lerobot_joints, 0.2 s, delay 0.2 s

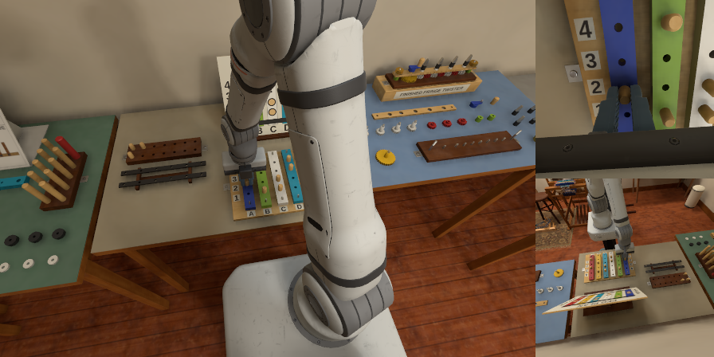R joints -20 23 133 0 24 21, 415 131 34, 1 0 -100, -1 -100 0, 13. Torso joints 468. Base. Camera -7 138 675, 55 -9 -83, -16 -99 0
{"j1.pos": -20.3, "j2.pos": 23.0, "j3.pos": 132.9, "j4.pos": -0.5, "j5.pos": 23.5, "j6.pos": 21.2, "grip.pos": 11, "t1.pos": 468.2, "forward.pos": 0.0, "left.pos": 0.0, "turn_left.pos": 0.0}

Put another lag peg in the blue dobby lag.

{"j1.pos": -20.3, "j2.pos": 23.0, "j3.pos": 133.2, "j4.pos": -0.5, "j5.pos": 23.3, "j6.pos": 21.2, "grip.pos": 25, "t1.pos": 468.1, "forward.pos": -0.2, "left.pos": 0.0, "turn_left.pos": 0.0}
